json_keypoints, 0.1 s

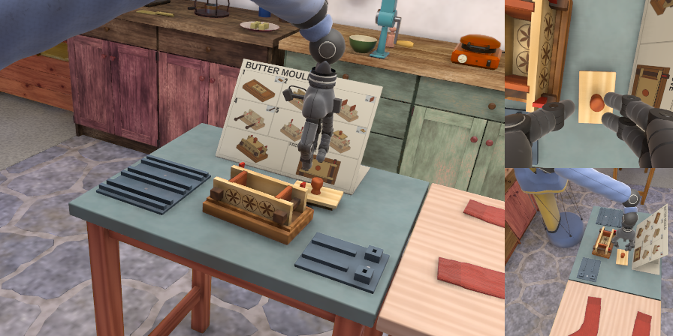R 698 -809 123, -2 0 -100, 100 -9 -2, 38, tips 0 -31 176, 15 30 178, -15 29 178. Base. Camera -414 -999 652, 85 26 -45, 32 -95 7
{"arm": {"points": [699.8, -809.4, 242.9, 669.1, -806.3, 123.4, 726.4, -811.4, 122.4], "thumb": [0.0, -30.6, 176.3], "index": [15.2, 29.7, 178.1], "middle": [-15.2, 29.1, 178.0]}, "base": [0.0, 0.0, 0.000]}

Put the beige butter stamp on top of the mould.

{"arm": {"points": [706.9, -826.3, 229.7, 677.9, -824.1, 109.7, 735.6, -828.3, 109.6], "thumb": [0.0, -30.5, 175.5], "index": [15.2, 29.3, 178.0], "middle": [-15.2, 28.5, 178.1]}}
